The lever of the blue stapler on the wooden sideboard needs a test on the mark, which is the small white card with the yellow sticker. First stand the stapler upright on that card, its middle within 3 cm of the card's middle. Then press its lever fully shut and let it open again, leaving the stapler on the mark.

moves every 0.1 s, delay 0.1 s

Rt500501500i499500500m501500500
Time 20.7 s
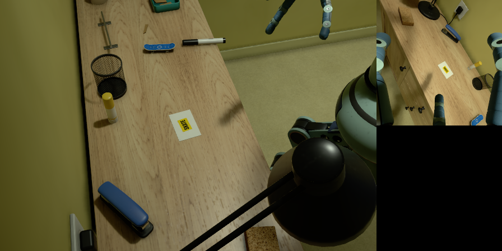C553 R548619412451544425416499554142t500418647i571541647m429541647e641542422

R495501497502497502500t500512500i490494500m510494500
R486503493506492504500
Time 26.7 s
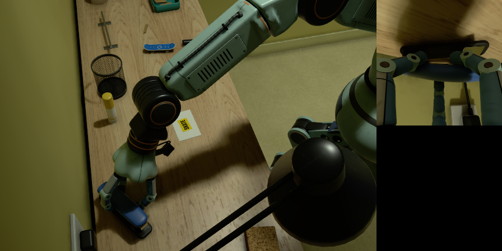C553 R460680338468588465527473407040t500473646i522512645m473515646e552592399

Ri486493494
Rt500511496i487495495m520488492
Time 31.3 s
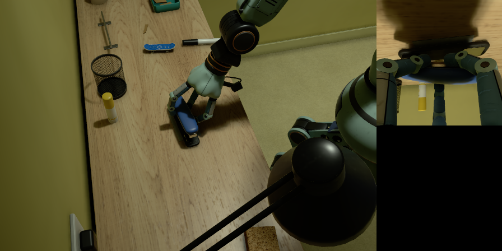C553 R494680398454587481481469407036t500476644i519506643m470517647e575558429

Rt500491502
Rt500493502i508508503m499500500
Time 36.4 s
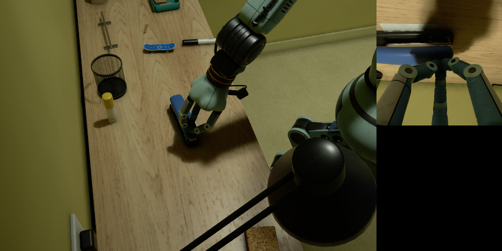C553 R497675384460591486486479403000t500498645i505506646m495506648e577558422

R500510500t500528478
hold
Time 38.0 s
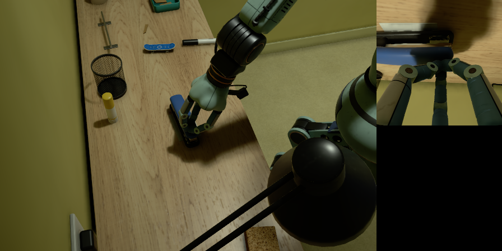C553 R496673384460591486486479403000t500498644i505506645m495506648e578557423

R500483503t500510492i481486483m522484479
R501477502t500477503i514505501m490503498
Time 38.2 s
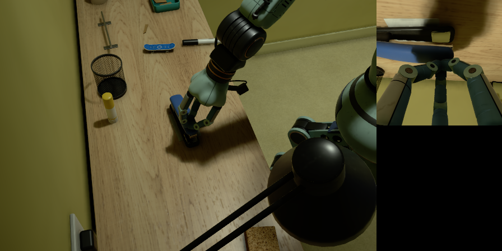C553 R496669385461591487486480403000t500497645i506505646m495505647e580555424

R507467505t500450503i540521502m460521501
R515462510t500447502i540523503m454526501
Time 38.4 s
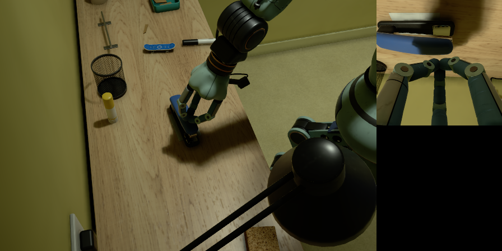C553 R497662386461591487486480403023t500477648i516509646m486508646e585553425

R522463515i535521500
R525467517
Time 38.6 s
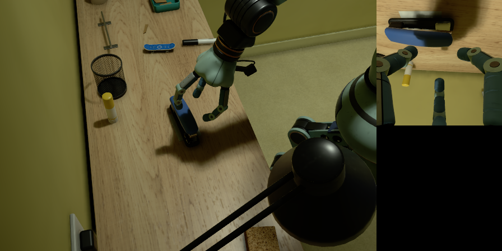C553 R501656388460591486486479403079t500449648i539522648m460523649e588551427

R522476515
R515485510m497501499
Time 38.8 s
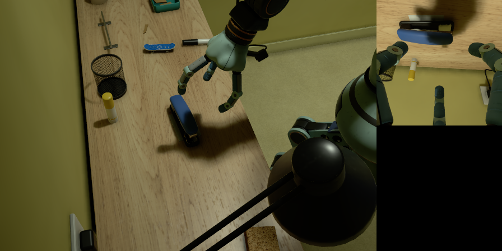C553 R507648392460591486486479403101t500441647i550529647m450530647e600546432

R507493505
Ri501500500
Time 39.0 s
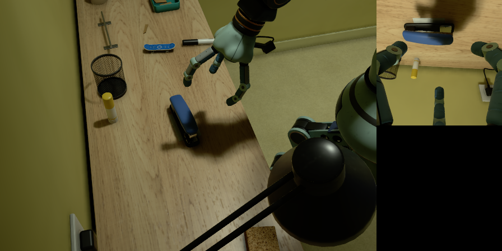C553 R509646393460591486486479403103t500441647i551530646m448530647e602545433

hold
hold
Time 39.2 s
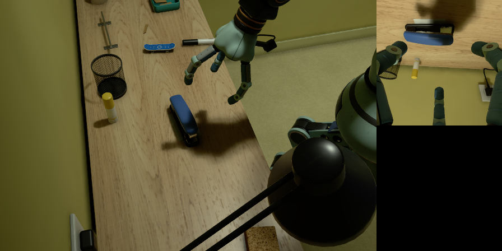C553 R509646394461591487486480403103t500441647i551530647m448530647e602545433

hold
hold
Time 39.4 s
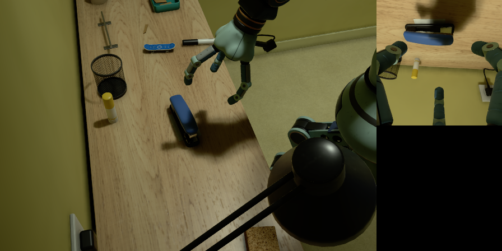C553 R509646394461591487486480403103t500441647i551530647m448530647e602545433

hold
hold
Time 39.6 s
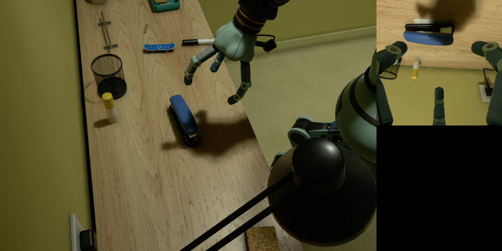C553 R509646394461591487486480403103t500441647i552530647m448530647e602545433

hold
hold
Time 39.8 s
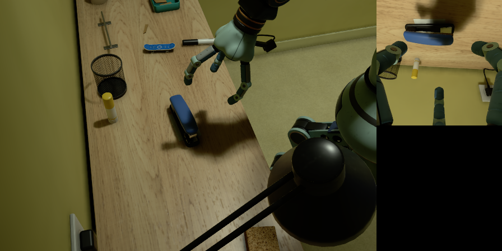C553 R509646394461591487486480403103t500441647i552530647m448530647e602545433

hold
hold
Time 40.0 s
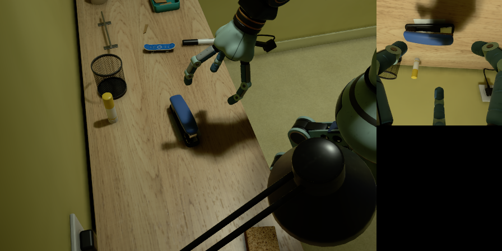C553 R509647394461591487486480403103t500441647i552530647m448530647e602545433

done
